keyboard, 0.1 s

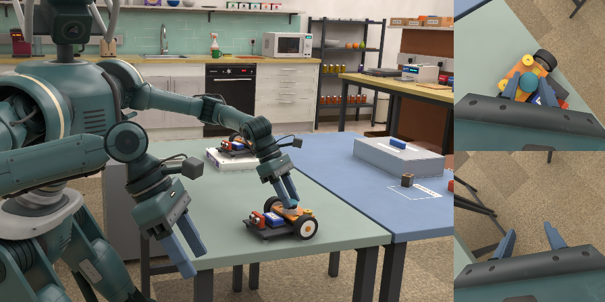R -43 359 663, 49 86 -9, -19 1 -98, 58. L 181 456 1168, 45 85 -28, -54 0 -84, 38. Base. Camera 535, 1 27 96, 100 -3 0

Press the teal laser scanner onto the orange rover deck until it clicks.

L> f5 x10
